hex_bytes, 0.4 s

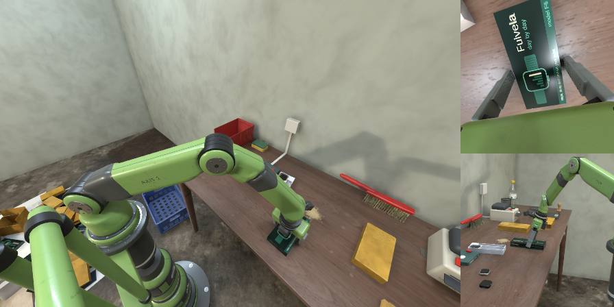R 222 615 313, 21 96 20, 70 0 -71, 97. Camera 640, 0 61 79, 100 0 0

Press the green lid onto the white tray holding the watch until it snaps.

7F680281D80080080018A
